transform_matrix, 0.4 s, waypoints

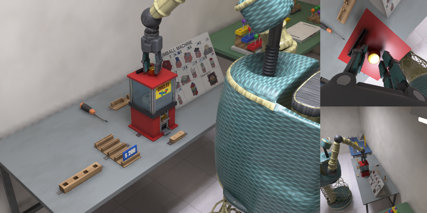R 633 -87 327, 0 0 -100, -96 -28 0, 42. Base. Camera -442 1127 1191, 54 -64 -55, -76 -65 0
matrix: 0.283 -0.959 -0.003 0.633 -0.959 -0.283 -0.004 -0.087 0.003 0.004 -1.000 0.327; gripper: 0.042
base: 0.000 0.000 0.000

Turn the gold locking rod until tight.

matrix: 0.947 -0.321 -0.005 0.634 -0.321 -0.947 0.000 -0.086 -0.004 0.002 -1.000 0.327
